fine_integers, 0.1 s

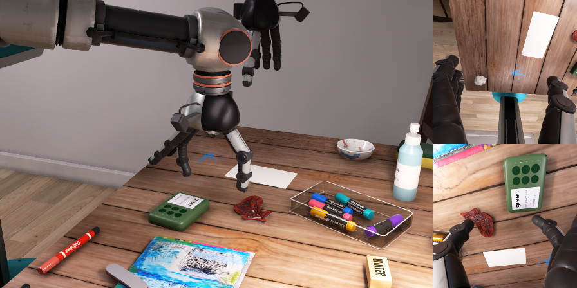R 658 -166 821, 0 0 -100, -98 18 0, 89, tips 0 -58 145, 23 103 129, 0 49 147, -23 103 129. L 658 109 936, 0 0 -100, 0 -100 0, 126, tips 0 76 145, 23 -74 147, 0 -74 147, -23 -74 147. Camera 932 -915 1193, -31 88 -37, 94 34 1
65781,-16577,82065,20129,-24087,-65,8922,0,-5790,14545,2303,10269,12915,0,4902,14658,-2303,10257,12927,65763,10944,93649,-31412,-2,6,12610,0,7575,14485,2303,-7409,14653,0,-7409,14653,-2303,-7408,14653

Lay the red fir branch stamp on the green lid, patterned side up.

68050,-15027,81566,20097,-24179,11,7210,0,-4990,14545,2303,10266,12930,0,3702,13758,-2303,10272,12911,65763,10944,93647,-31419,-2,2,12610,0,7575,14485,2303,-7409,14653,0,-7409,14653,-2303,-7409,14653
